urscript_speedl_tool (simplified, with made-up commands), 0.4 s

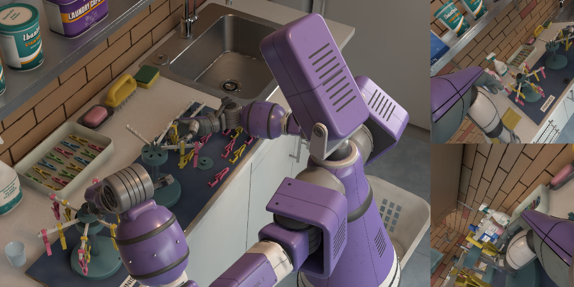R -107 1339 1446, -35 -3 -93, -94 4 35, 7, tips 16 34 123, 24 57 125, 6 56 125, -10 43 56. L -197 1028 874, 0 100 0, 62 0 -78, 90, tips 15 6 124, 23 -99 125, 6 -99 125, -10 -40 66. Base. Camera 1477, 1 68 73, 100 -1 0

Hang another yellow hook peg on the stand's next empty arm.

right: speedl(in_tool([0.003, 0.008, 0.033, 0.00, 0.01, -0.01]), a=5)
right: rq_move(255)
right: set_thumb([0.000, 0.000, 0.000])
right: set_index([0.000, 0.000, 0.000])
right: set_middle([0.000, 0.000, 0.000])
right: set_ring([0.000, 0.000, 0.000])
left: speedl(in_tool([0.000, 0.000, 0.000, 0.00, 0.00, 0.00]), a=5)
left: rq_move(16)
left: set_thumb([0.000, 0.000, 0.000])
left: set_index([0.000, 0.000, 0.000])
left: set_middle([0.000, 0.000, 0.000])
left: set_ring([0.000, 0.000, 0.000])
set_base([0.000, 0.000, 0.000])
